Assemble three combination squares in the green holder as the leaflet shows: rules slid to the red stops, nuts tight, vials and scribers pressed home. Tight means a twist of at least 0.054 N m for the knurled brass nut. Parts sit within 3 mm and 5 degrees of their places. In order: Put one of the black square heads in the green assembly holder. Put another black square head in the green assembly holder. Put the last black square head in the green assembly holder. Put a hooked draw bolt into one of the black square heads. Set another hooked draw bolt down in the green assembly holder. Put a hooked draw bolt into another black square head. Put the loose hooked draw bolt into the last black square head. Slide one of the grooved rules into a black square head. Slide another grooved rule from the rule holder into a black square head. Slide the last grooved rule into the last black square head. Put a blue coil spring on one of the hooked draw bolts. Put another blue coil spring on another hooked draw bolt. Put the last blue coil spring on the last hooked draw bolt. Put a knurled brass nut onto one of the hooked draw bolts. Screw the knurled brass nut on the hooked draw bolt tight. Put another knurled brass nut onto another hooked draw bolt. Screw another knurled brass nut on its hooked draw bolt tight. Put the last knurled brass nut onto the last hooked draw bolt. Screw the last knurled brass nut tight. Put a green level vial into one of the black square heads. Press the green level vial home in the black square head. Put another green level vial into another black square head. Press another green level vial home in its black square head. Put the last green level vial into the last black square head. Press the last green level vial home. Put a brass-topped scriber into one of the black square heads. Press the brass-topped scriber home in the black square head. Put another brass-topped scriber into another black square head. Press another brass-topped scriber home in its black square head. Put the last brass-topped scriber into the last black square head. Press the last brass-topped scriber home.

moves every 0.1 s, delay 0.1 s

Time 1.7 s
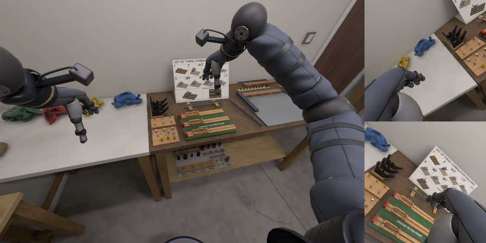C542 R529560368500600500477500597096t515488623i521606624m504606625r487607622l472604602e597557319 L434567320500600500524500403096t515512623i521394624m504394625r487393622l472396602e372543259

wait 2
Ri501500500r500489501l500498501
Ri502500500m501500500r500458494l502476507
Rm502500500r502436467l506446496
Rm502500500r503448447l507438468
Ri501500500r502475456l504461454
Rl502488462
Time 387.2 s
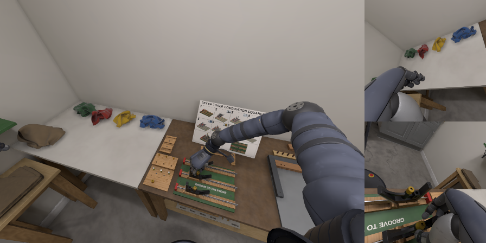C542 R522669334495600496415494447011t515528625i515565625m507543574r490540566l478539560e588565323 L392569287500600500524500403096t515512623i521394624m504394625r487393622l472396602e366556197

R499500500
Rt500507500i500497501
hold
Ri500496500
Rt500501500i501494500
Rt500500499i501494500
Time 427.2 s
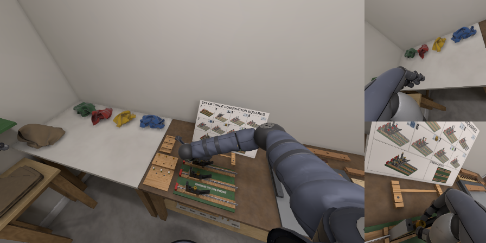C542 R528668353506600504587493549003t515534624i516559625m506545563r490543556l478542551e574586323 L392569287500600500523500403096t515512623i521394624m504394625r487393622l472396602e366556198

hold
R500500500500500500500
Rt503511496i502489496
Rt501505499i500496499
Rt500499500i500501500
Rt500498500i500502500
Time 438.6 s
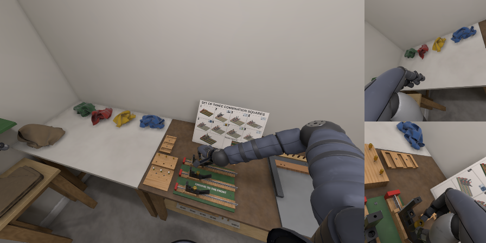C542 R528669354498600508467492594003t516533624i516558625m507545563r490543556l478542550e601575314 L392569287500600500523500403096t515512623i521394624m504394625r487393622l472396602e366556198

Rt501497500i500503500
Rt501497500i500503500
R500500500
Rt499499500i499503500m500499503r500500502l500499501
Rm500499507r501497504l501498505
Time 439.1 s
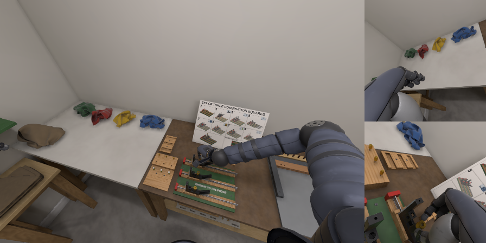C542 R528669354498600508467492594009t517529624i516562626m507545563r489543556l478542550e601575314 L392569287500600500524500403096t515512623i521394624m504394625r487393622l472396602e366556198

Rm500500505r501498506l501498504
R500497500500501500500t499500500i500501500m500500503r500499503l501499506
R498482499500508500500m499500502r500500502e499491503
R493467498500515500500r500500502l500500504e495486507
R479467494500523500500m500500502l500500502e478496515
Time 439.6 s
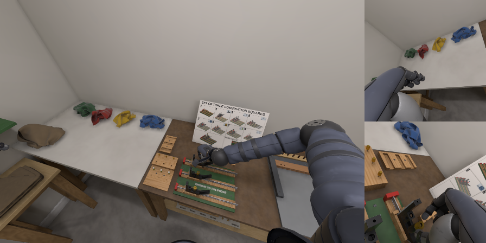C542 R528665354498600508472492596011t516528624i515564626m507544569r490541562l479540557e601573314 L392569287500600500524500403096t515512623i521394624m504394625r487393622l472396602e366556197

R465477489499530500500m500500502r500500502e457509523
R455494487499533500500m500500502r500500502l501500501e439524524
R452509486500534499500m500500502r500500502e428532519
R452519485500534499500m500500502r500500502
R454523486500533500500m500500502
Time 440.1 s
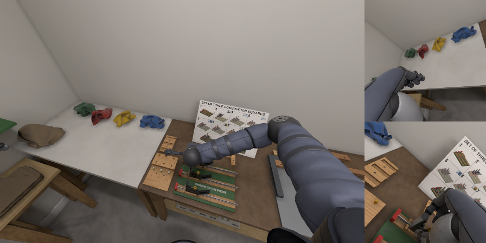C542 R510657349502600507526493596011t515528624i515565626m506543572r490540565l479539559e577580324 L392569287500600500524500403096t515512623i521394624m504394625r487393622l472396602e366556198

R457527486500533500500m500500502
R460528486500532500500e433533482
R466531489500528500500e441526478
R474530493500523500500
R487519496500513500500
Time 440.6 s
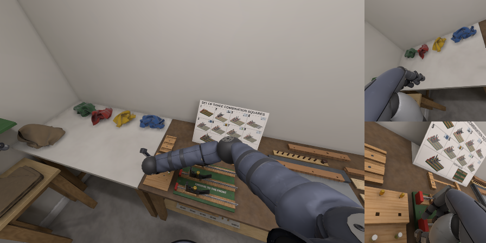C542 R487672341506600504576493565011t515528624i515565626m507543574r490540566l479539560e540599318 L392569287500600500524500403096t515512623i521394624m504394625r487393622l472396602e366556198

R497506499
R502500501501500501500
hold
hold
R496506503
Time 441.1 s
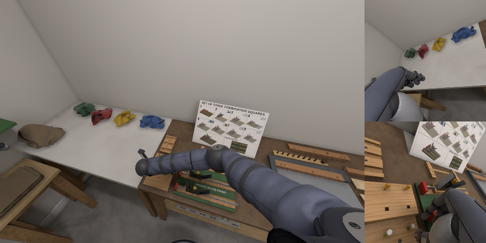C542 R484677340506600504583493556011t515528624i515565626m507543574r490540566l479539560e534603314 L392569287500600500523500403096t515512623i521394624m504394625r487393622l472396602e366556197

R494511505
R496513504e492509491
R499511502e497510491
R501507500
R501502500500500500500
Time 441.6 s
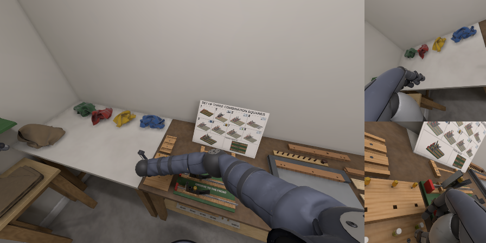C542 R482682342506600504583493556011t515528624i515565626m507543574r490540566l479539560e531606310 L392569287500600500524500403096t515512623i521394624m504394625r487393622l472396602e366556197

hold
hold
Rt499504500i500495500
Rt500505500
Rt500505500i501494500
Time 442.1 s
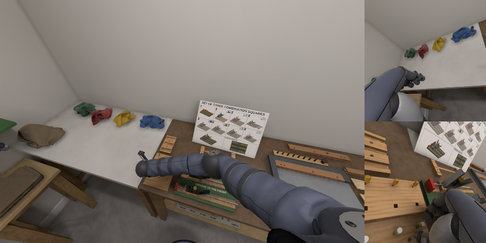C542 R482683342506600504583493556010t515529624i515564626m507543574r490540566l479539560e531606310 L392569287500600500523500403096t515512623i521394624m504394625r487393622l472396602e366556197

Rt500505500i501494500
Rt500504500i501494500
Rt500504500i501494500
Rt500501499i500497499
Rt501506498i501494497m500500498r500500499l500500499
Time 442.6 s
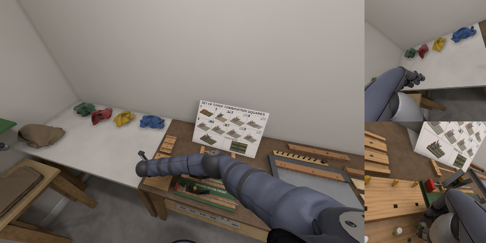C542 R482683342506600504583493556000t515535625i516556626m507543574r490540566l479539560e531606310 L392569287500600500524500403096t515512623i521394624m504394625r487393622l472396602e366556197

R501499500m500500497r500500497l500500497
R502491499500499500500t501508498i501494498m500500497
R503481497500497500500m500500497r500500497
R509470492500492500500t500507498m500500497r500500497l500500498
R517463486500487500500t500506498m500500497l500500498
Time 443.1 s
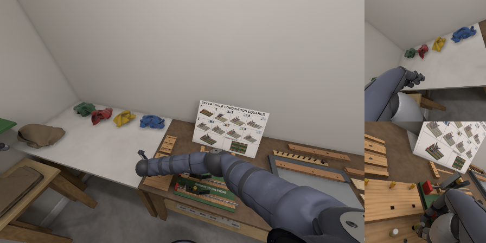C542 R483679341506600504581493558000t515536624i516556626m507543571r490540563l479539557e534605312 L392569287500600500523500403096t515512623i521394624m504394625r487393622l472396602e366556197

R522460482500485500500e540484519
R524460480500484500500m500500498r500501498l500501498e538481517
R525460479500484500500e536479515
R525461478499484500500e532469517
R527465476499484500500e527457519
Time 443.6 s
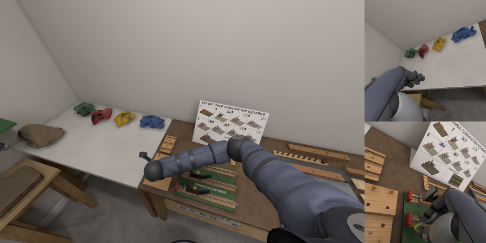C542 R494657332503600506563493578000t515536624i516556626m507543567r490541559l478540554e553596321 L392569287500600500523500403096t515512623i521394624m504394625r487393622l472396602e366556197

R530473475499484500500e523454516
R531494475499484499500e523473507
R527515477499484500500e522494499
R517530485499486500500e517510494
R508535494500490500500e510516493
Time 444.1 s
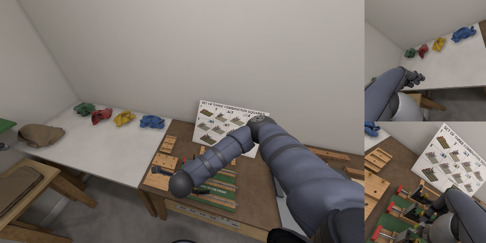C542 R509650319501600506537494593000t515536624i516555626m507543567r490541559l478541554e567581327 L392569287500600500524500403096t515512623i521394624m504394625r487393622l472396602e366556198

R502524499500494500500e504511495
hold
hold
R500500499
R500502500
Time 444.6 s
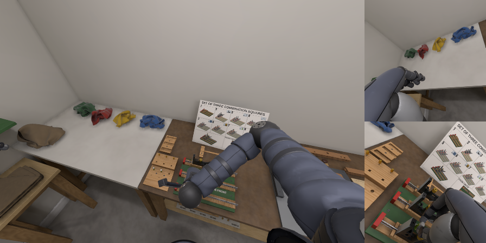C542 R511659317500600506527494596000t515536624i516555626m507543567r490541559l478541554e570585324 L392569287500600500523500403096t515512623i521394624m504394625r487393622l472396602e366556198

R500511500501500499500
R500520500501500497500
R500518500
R500511500
hold
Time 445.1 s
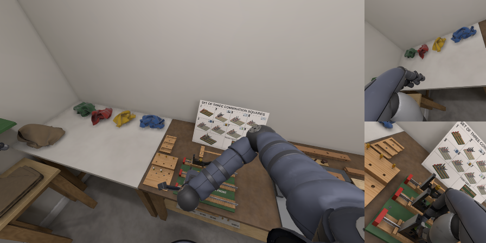C542 R511666317503600507527492596000t515536624i516555626m507543567r490541559l478541554e568589323 L392569287500600500524500403096t515512623i521394624m504394625r487393622l472396602e366556198

hold
hold
R500500500
R500501500
R500505500
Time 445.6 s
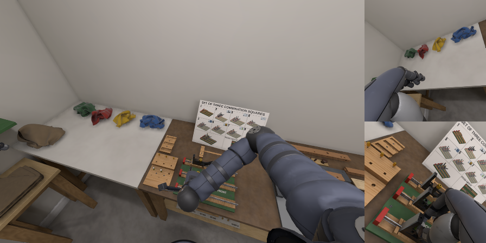C542 R511667317503600507527492596000t515536624i516555626m507543567r490541559l478541554e568589323 L392569287500600500524500403096t515512623i521394624m504394625r487393622l472396602e366556198

R500508500e496502499
R500508499
R500505500
R501503500
Rt502506499m500501499r499501500
